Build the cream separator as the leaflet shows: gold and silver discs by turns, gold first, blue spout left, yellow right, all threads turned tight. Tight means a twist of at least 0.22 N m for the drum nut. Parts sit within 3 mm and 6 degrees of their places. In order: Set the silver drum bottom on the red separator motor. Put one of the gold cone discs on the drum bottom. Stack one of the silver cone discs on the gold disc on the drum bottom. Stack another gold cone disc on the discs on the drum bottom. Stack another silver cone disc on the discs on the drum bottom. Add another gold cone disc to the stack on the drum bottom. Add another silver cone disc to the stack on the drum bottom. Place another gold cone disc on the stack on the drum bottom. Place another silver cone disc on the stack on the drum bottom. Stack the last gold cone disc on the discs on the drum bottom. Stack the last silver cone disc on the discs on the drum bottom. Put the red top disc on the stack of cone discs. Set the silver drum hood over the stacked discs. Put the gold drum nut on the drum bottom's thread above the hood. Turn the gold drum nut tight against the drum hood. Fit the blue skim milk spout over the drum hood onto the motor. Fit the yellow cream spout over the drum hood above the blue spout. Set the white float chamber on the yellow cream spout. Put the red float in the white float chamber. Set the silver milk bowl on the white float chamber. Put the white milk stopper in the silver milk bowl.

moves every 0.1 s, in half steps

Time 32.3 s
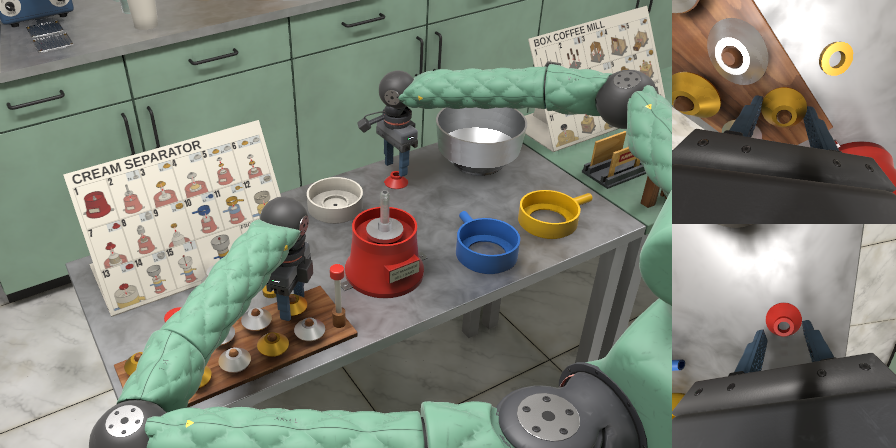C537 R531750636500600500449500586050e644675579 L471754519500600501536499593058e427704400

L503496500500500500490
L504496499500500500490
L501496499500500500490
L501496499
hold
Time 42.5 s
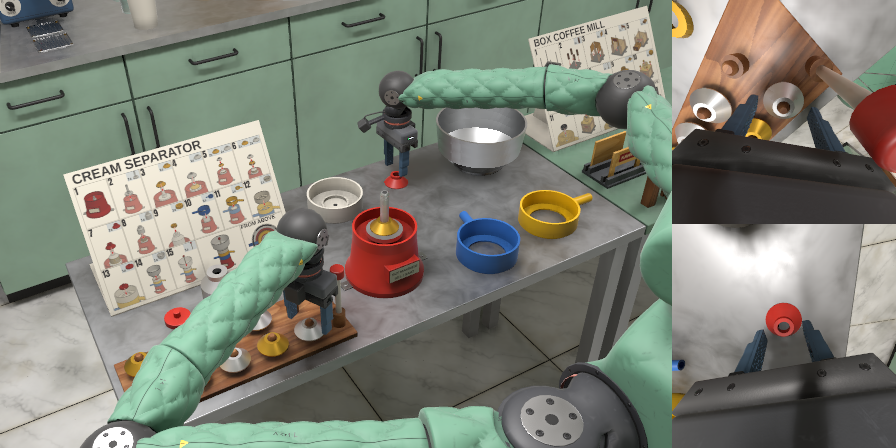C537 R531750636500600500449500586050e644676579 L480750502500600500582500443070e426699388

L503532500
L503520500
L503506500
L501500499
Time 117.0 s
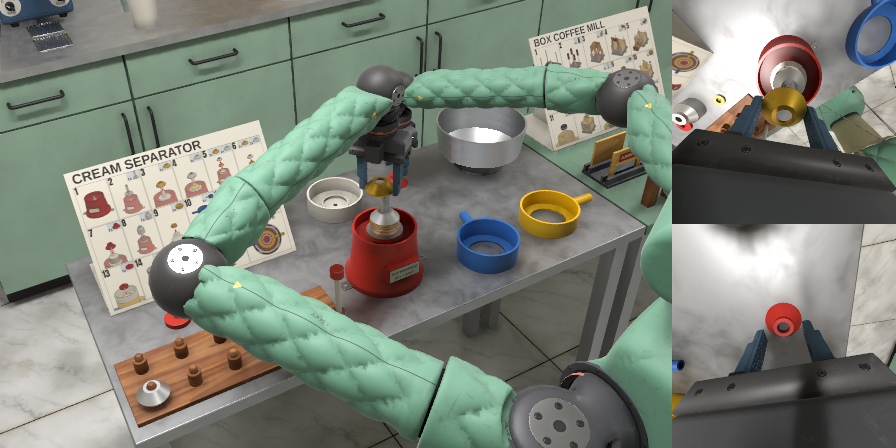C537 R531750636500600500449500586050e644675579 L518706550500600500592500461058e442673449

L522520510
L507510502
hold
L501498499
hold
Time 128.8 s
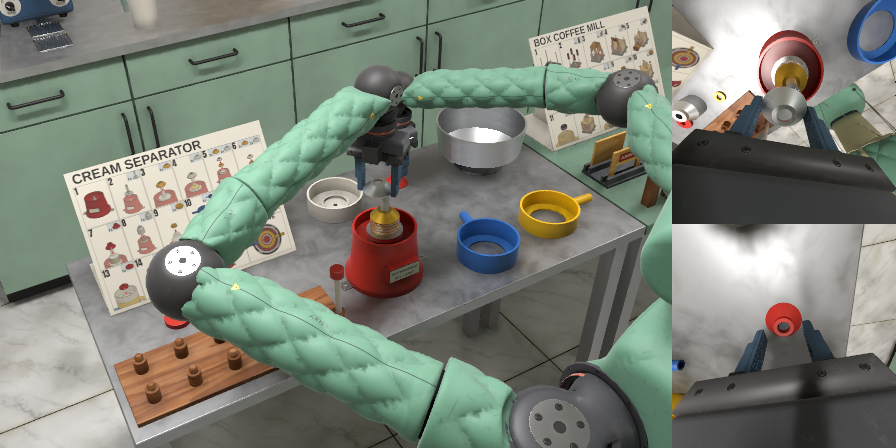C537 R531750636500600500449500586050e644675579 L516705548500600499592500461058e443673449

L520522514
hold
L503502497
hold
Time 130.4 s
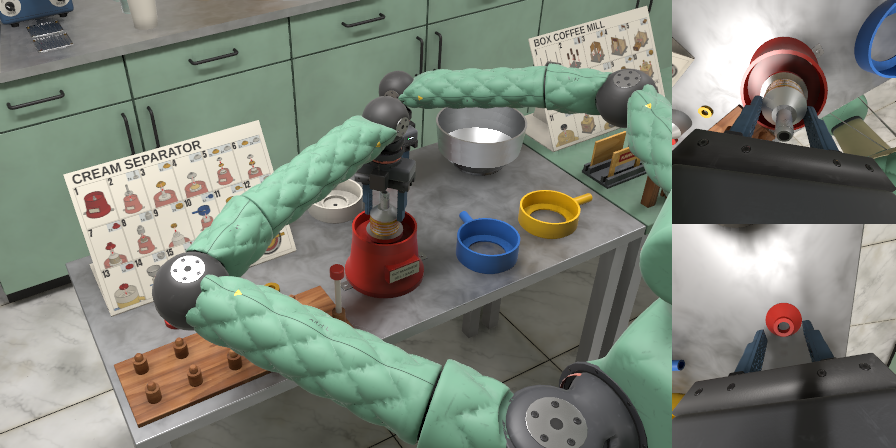C537 R531750636500600500449500586050e644675579 L519722550500600500592500461058e442681452

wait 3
L503496500501500501512
hold
L501496499500500500500
L501498499
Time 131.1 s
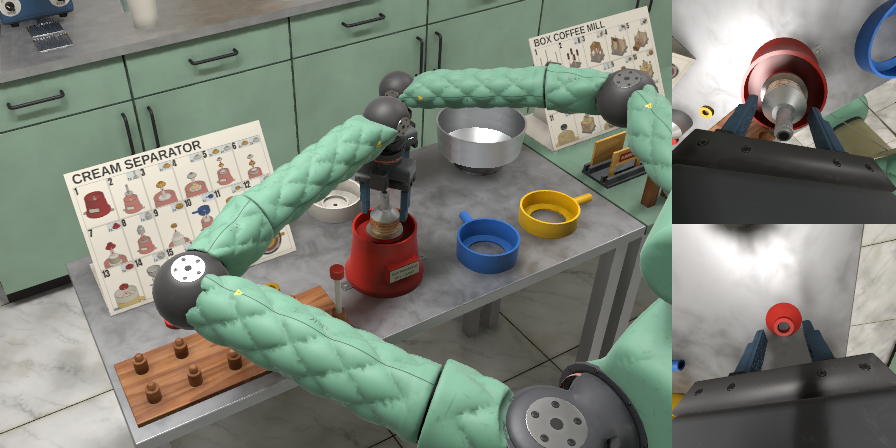C537 R531750636500600500449500586050e644675579 L519721550500600500592500461070e442681452

hold
hold
hold
R504508499 L503486497
R504518499 L501472499e505486506
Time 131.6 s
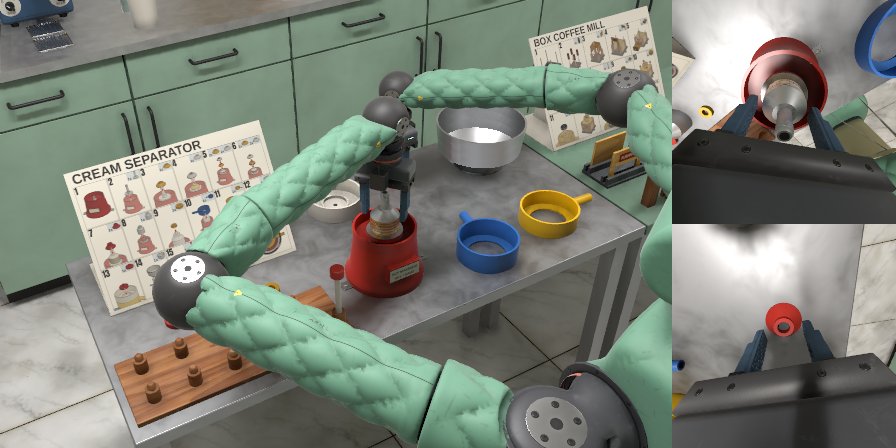C537 R532751636500600500449500586050e644675579 L519721550500600500592500461070e442681452

R506522500 L500448500e507480507
R504516499 L495428497e507476505
R503510497 L478416493e503474495
R503502497500500500460 L458416489500500500528
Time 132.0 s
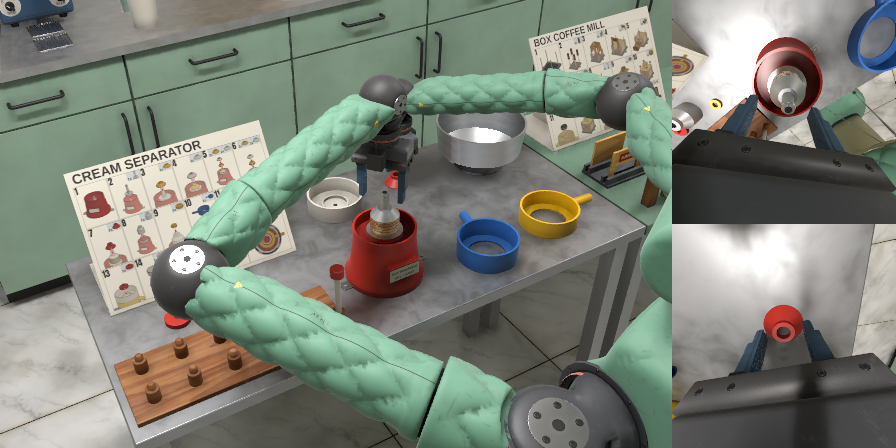C537 R532755636500600500449500586050e644677579 L516708550500600500592500461070e443674450

R501496499500500500460 L432438483
R501496499500500500460 L412466479
R500498497500500500490 L399494480
R501498499501500501490 L398512479e475522448
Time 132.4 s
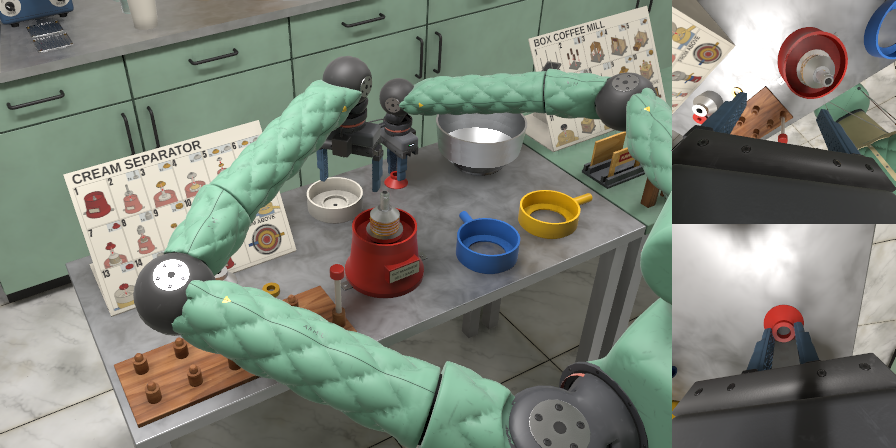C537 R532755636500600500449500586029e644677579 L499700547500600500592500460098e438674440

R503498500501500501490 L399528477
L402534477
L403544479
L406546479
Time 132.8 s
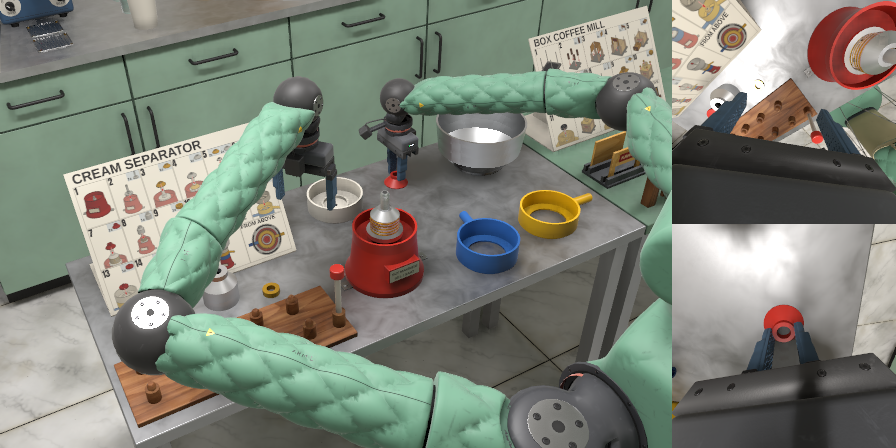C537 R532755636500600501449499586029e645677579 L477708542500600500592500460098e433680427

L406548479
L406548479e487530461
L410548481e489526464
L408550481
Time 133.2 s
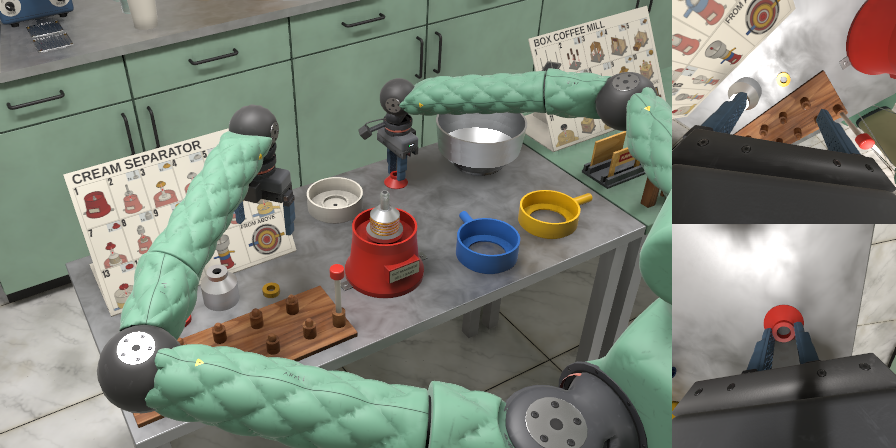C537 R532755636500600501449499586029e645677579 L456719538500600500592500461098e429685416

L410552481
L415552482
L425554482
R501498499500500500500 L443546487
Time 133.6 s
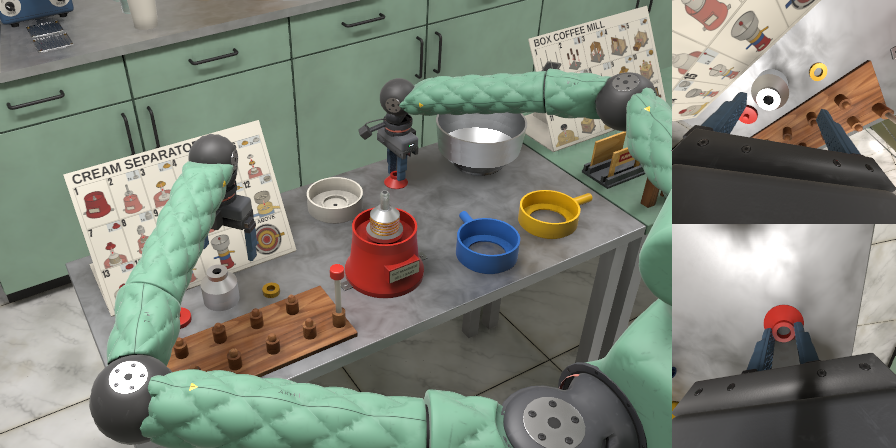C537 R532755636500600501449499586029e645677579 L438731534500600500592500460098e428691409

L465536491
L482524495
L496508498
hold
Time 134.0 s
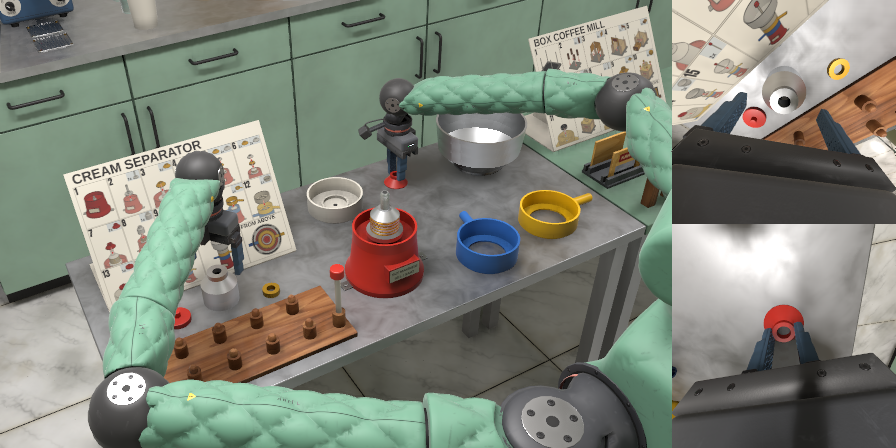C537 R532755636500600500449500586029e645677579 L432737533500600500592500461098e427694407

hold
R503488497
R503474495
R500454479
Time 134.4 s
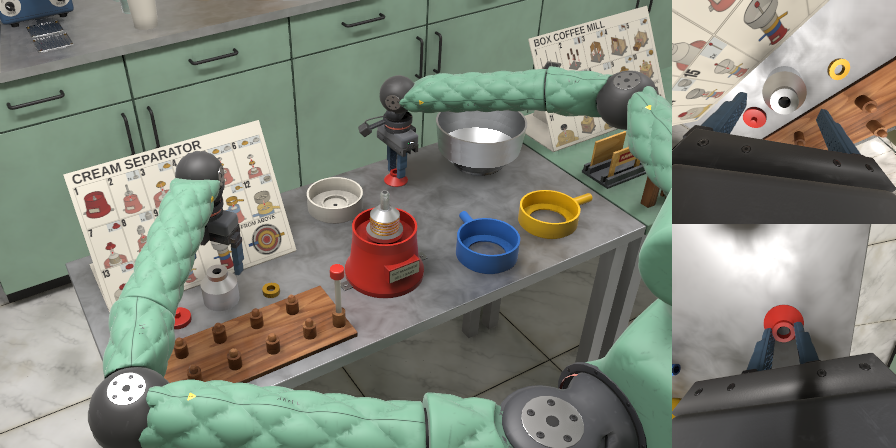C537 R532752636500600501449499586029e645676579 L432737533500600500592500461098e427694406

R497442460
R492432440
R492426424
R489426416e495460488
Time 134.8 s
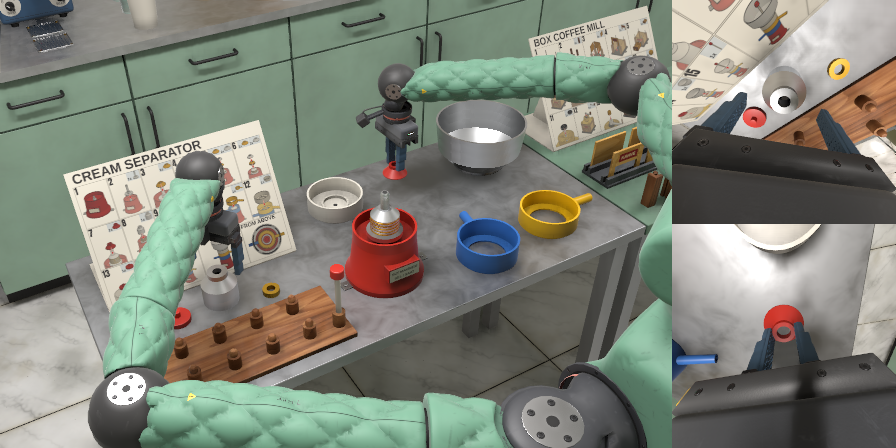C537 R530738622499600501449499586029e649668578 L432737533500600500592500461098e427694406

R489428416e492462488 L503498500
R489428413e491462487
R490430410
R490432410
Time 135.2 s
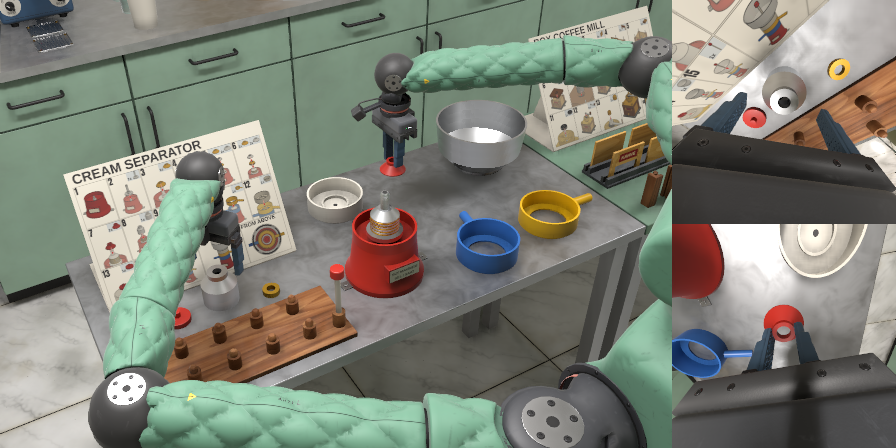C537 R527724604500600501449499586029e651656575 L432737533500600500592500461098e427694407

R489432413
R488432409
R490436410e480466483
R488436409e478464482
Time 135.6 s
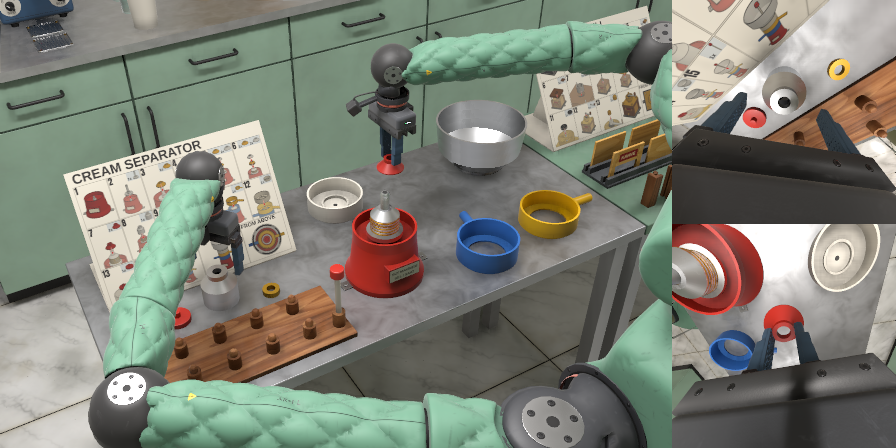C537 R524710585500600501449499586029e651647571 L432737533500600500592500461098e427694407

R488436406e476466482
R488442406e473472481
R489446403e471472480
R489458403e470476481
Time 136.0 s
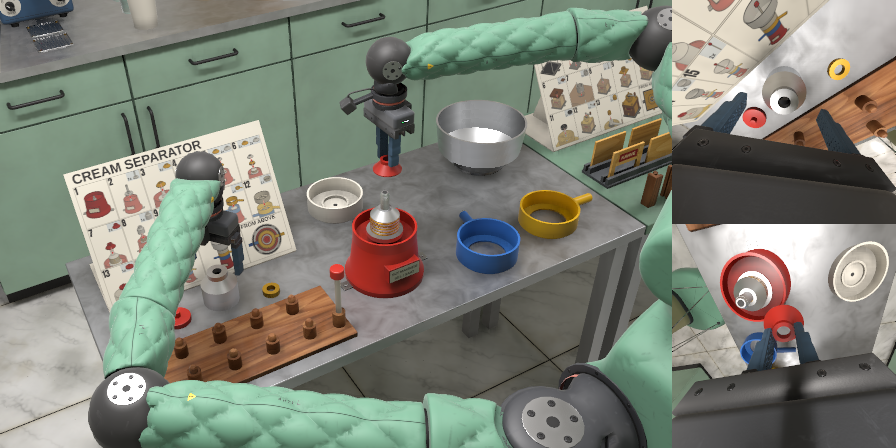C537 R521699565500600501449499586029e649638566 L432737533500600500592500461098e427694407

R488470406
R492498424
R496520450
R499528472
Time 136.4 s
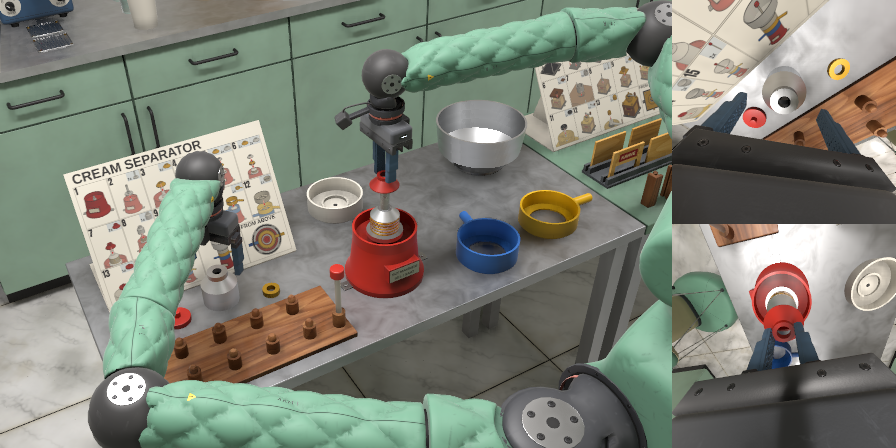C537 R519700551500600501449499586029e645635564 L432737533500600500592500460098e427694407

R501524489
R502512496
R503502497
hold
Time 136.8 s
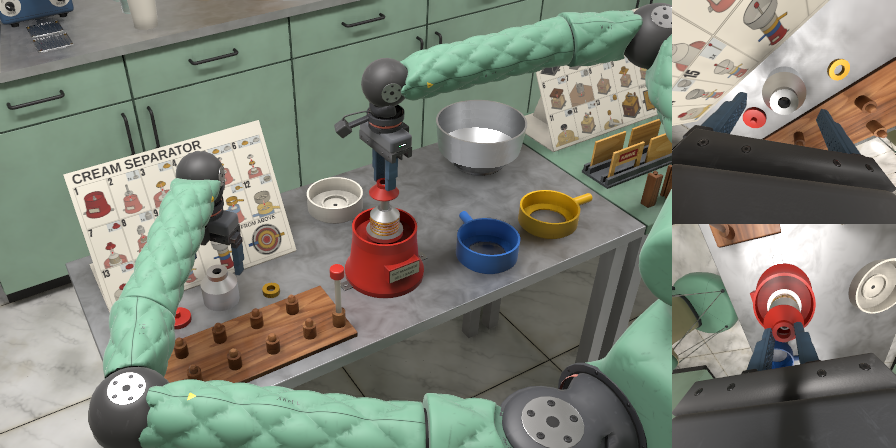C537 R519703550500600500449499586029e645636564 L433737533500600500592500460098e427694407

hold
R504508502
R505518503
R505526503
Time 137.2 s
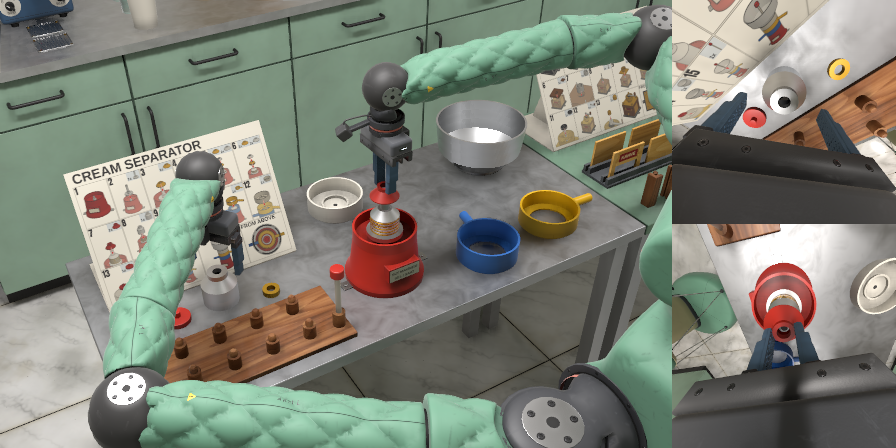C537 R519705551500600501449499586029e645637565 L432737533500600500592500461098e427694407

R503526500
R503534497e483520508
R503540497e483522508
R503534500e483522508
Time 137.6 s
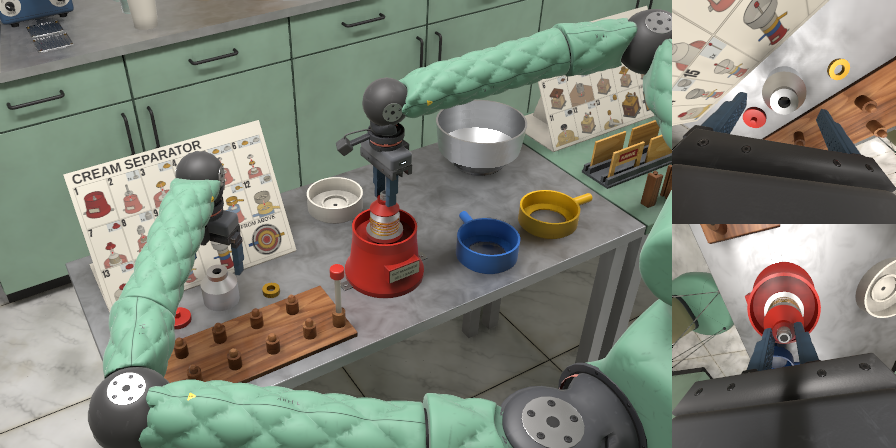C537 R519714551500600501449499586029e644640566 L432737533500600500592500461098e427694407

R503522500
R501510499
hold
hold
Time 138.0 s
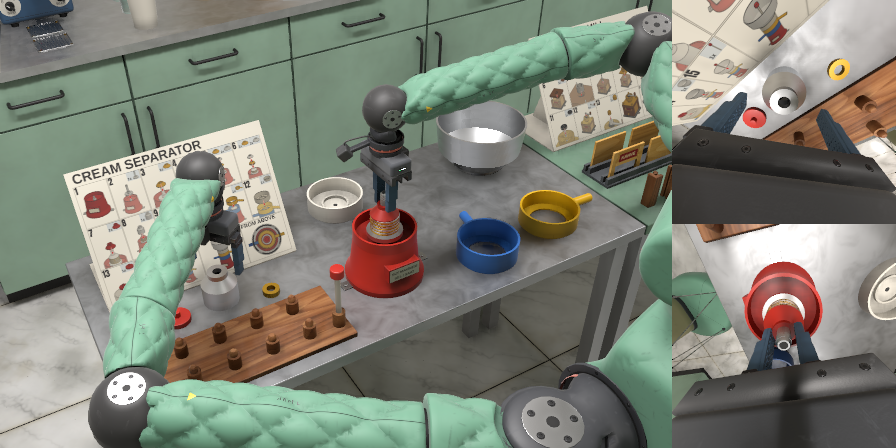C537 R519716551500600501449499586029e644641567 L433737533500600500592500460098e427694407

hold
hold
R504498499500500500515
hold
hold
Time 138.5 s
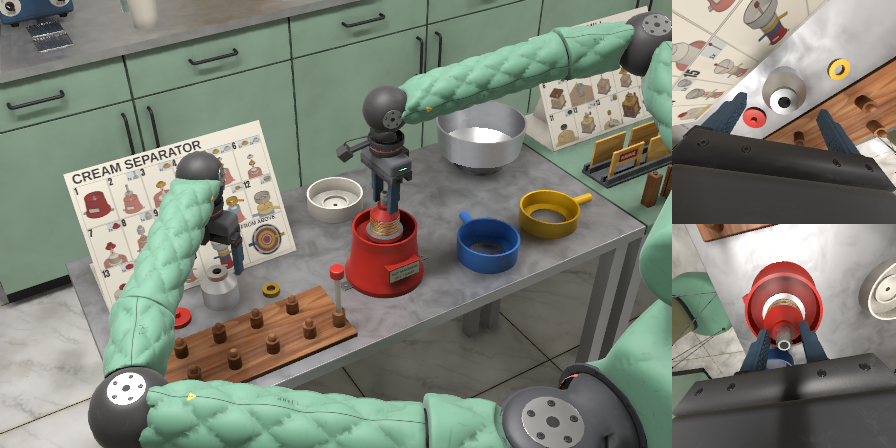C537 R519716551500600501449499586044e644641567 L432737533500600500592500461098e427694407

hold
hold
hold
R503484500 L504506499
R504470499500502500500 L504518499503500500500
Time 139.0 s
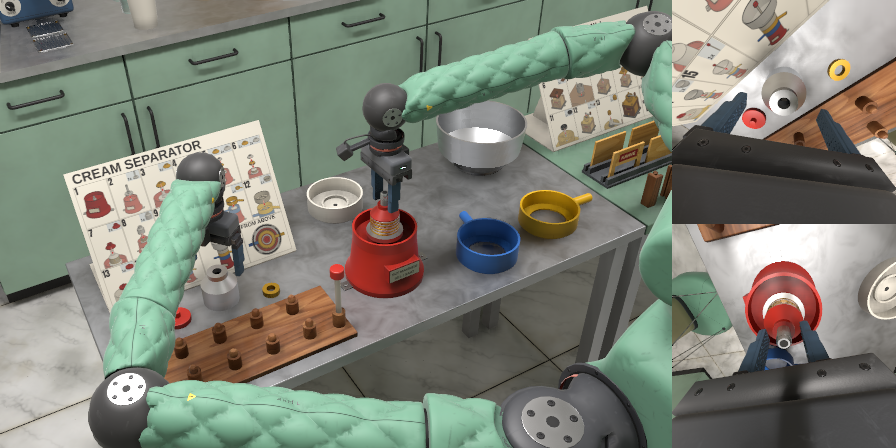C537 R519714551500600501449500586044e644641567 L433739533500600500592500460098e427694407

R516452499500506500500 L501536499
R531444499500512500488 L501548499e501514510
R559452503500520500500e547480498 L504556499
R588472505500528500500e569482503 L504552499e501524513
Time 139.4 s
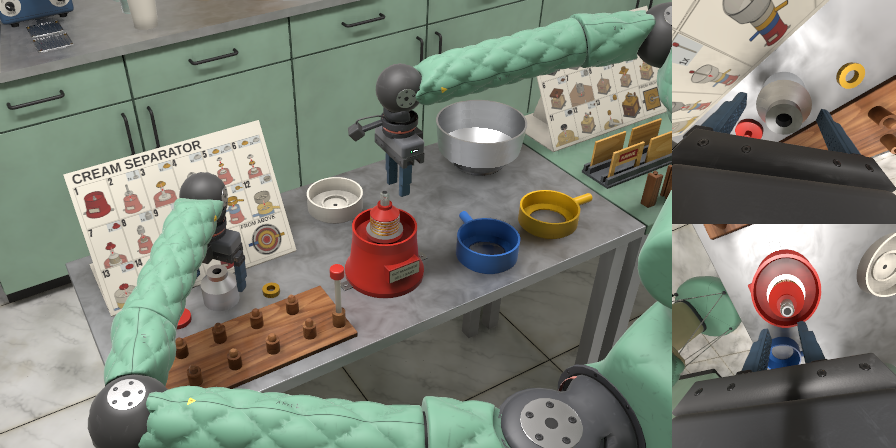C537 R528705551500600501459500591032e651636565 L433750533500600501592500460098e427696406

R606494505500536500500e586488506 L503538500
R612518505499538501500e590502505 L501526499
R613528506500540500500 L501508499
R609534505500540500500 L503500497500500500460
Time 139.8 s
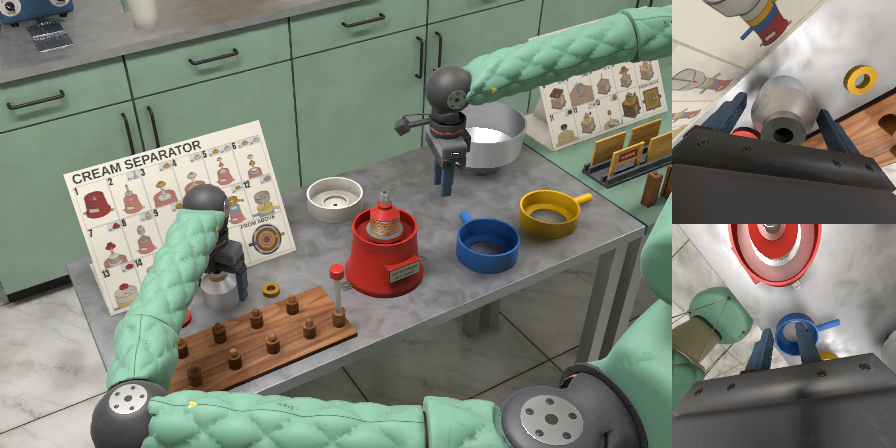C537 R550709552499600501486499599032e673634565 L433755533500600501592501461098e427699406

R610540503499540499500 L501496499500500500460
R609544505499540499500e588518499 L501496499500500500460
R607546506500540500500e587518495
R604548506500540500500e584524495 L501496499500500500460
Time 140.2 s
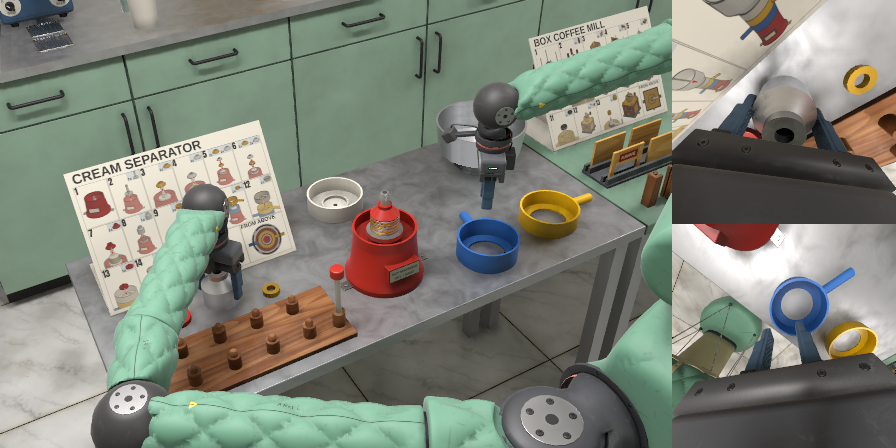C537 R573719554499600501516500599032e694636564 L433755533500600501592500460074e427699406

R589548504499534499500e568528498 L503496500500500500490
R575548503499530499500e551528500 L501496501500500500490
R548538500500522500500 L500496500500500500490
R524526500500514500500
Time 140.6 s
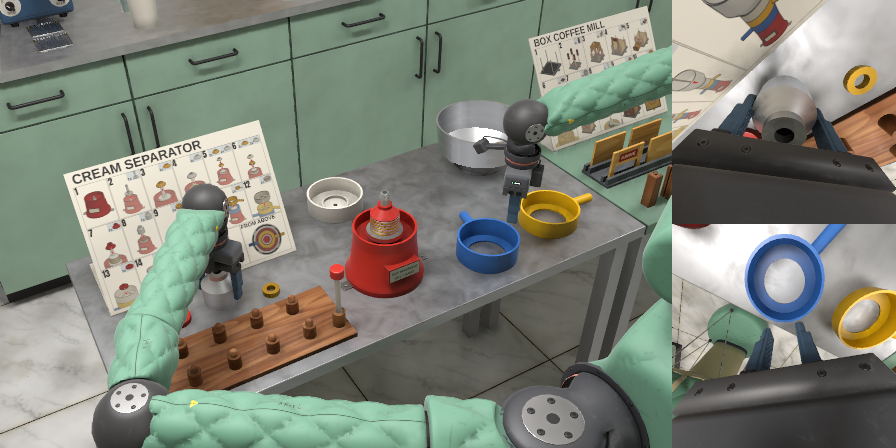C537 R586728554499600500535500594032e708641563 L433755533500600501592500460074e427699406

R510512499
hold
hold
hold
L504486499
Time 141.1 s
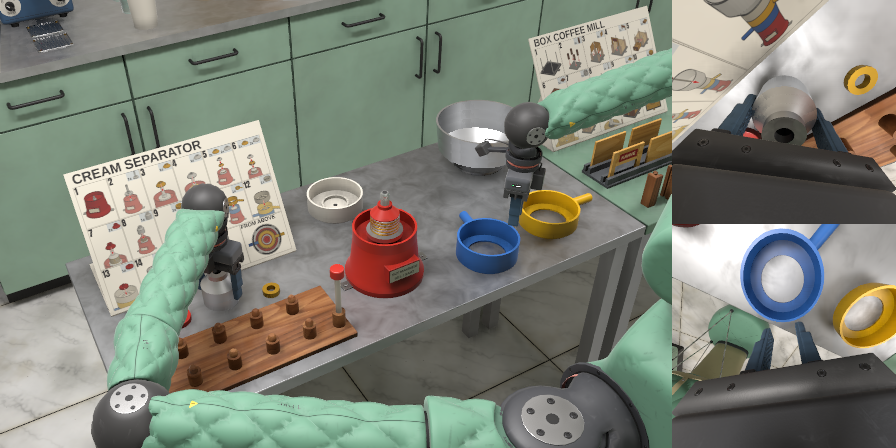C537 R587730554500600500536500593032e709642563 L433755533500600501592500461074e427699406

L504472499
L508446500
L515426502
L532410506
